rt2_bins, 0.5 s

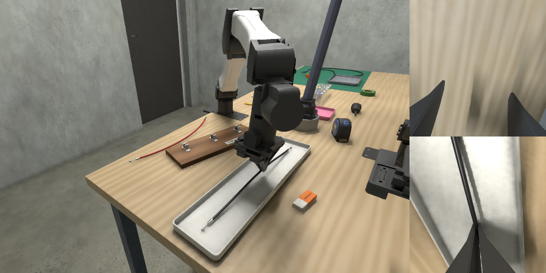R 350 35 30, 11 -2 -99, 0 100 -1, 3. L 398 295 112, -5 2 -100, 0 100 2, 75. Camera 773 229 351, -65 -60 -46, -66 75 -3

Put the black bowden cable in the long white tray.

0 130 130 120 128 128 128 255 128 128 128 128 128 128 0
